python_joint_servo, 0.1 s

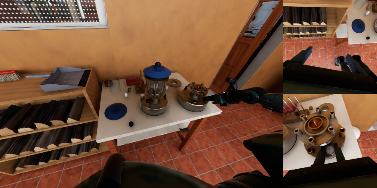R joints 70 102 -91 107 -91 24 -1, 437 -517 94, 71 7 -70, 10 -100 0, 28. L joints 141 99 -100 130 -78 101 19, 320 380 291, 41 -11 -91, -26 -97 0, 110. Torso joints 355. Base. Camera 112 -19 492, 75 -18 -64, -23 -97 0
right.servo_j([1.229, 1.779, -1.583, 1.860, -1.587, 0.425, -0.023])
right.gripper.move(0.028)
left.servo_j([2.453, 1.732, -1.753, 2.265, -1.354, 1.767, 0.337])
left.gripper.move(0.110)
torso.move(0.355)
base.move(0.000, 0.000, 0.000)

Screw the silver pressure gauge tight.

right.servo_j([1.214, 1.772, -1.576, 1.934, -2.023, 0.467, 0.523])
right.gripper.move(0.018)
left.servo_j([2.453, 1.729, -1.753, 2.265, -1.353, 1.767, 0.338])
